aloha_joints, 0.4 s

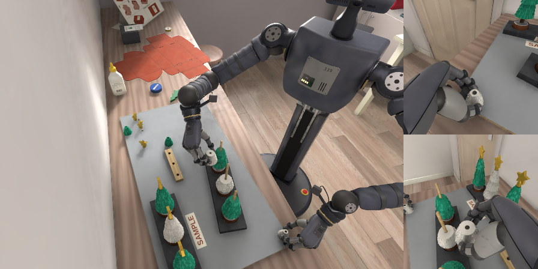R joints 46 33 -28 92 72 -74 24, 595 -125 198, -19 54 -82, 94 33 0, 38, tips 15 18 125, 24 69 126, 6 72 125, -10 41 64, -21 39 57. L joints 44 58 -69 104 29 -37 96, 575 215 37, 19 -54 -82, -94 -33 0, 22, tips 15 -25 125, 24 -62 125, 6 -64 126, -9 -40 64, -21 -39 58. Torso joints 764. Base. Camera 986 184 883, -49 -43 -75, -67 74 1
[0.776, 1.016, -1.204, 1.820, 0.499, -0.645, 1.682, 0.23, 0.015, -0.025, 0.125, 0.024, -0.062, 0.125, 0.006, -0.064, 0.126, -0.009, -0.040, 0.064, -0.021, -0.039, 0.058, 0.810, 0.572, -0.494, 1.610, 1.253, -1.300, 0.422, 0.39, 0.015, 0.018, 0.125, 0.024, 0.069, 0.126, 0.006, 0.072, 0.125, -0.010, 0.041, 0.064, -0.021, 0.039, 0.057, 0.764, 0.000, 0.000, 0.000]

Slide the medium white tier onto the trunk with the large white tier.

[0.776, 1.016, -1.204, 1.820, 0.500, -0.646, 1.682, 0.08, 0.015, -0.030, 0.124, 0.024, -0.060, 0.126, 0.007, -0.060, 0.125, -0.010, -0.040, 0.063, -0.021, -0.039, 0.058, 0.971, 0.447, -0.555, 1.528, 1.194, -1.350, 0.516, 0.36, 0.015, 0.020, 0.125, 0.024, 0.068, 0.126, 0.006, 0.071, 0.125, -0.010, 0.041, 0.063, -0.021, 0.039, 0.057, 0.764, 0.000, 0.000, 0.000]
